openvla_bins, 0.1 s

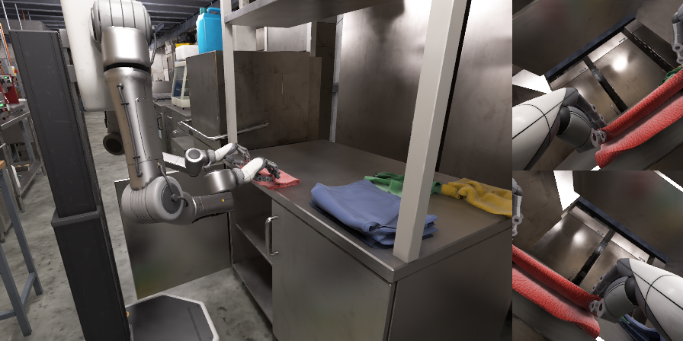R 60 23 1090, 70 40 59, 49 -87 2, 3, tips 17 41 134, 25 60 137, 6 60 137, -11 59 132. L -43 -42 1288, 76 45 47, -53 84 6, 2, tips 17 -41 134, 26 -58 136, 7 -59 136, -11 -59 132. Base. Camera 1280, -2 -95 -32

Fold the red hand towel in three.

128 128 128 128 128 128 67 128 127 128 127 131 126 128 130 127 128 128 128 128 128 128 128 128 128 70 128 130 128 127 124 129 128 127 128 128 130 126 128 128 128
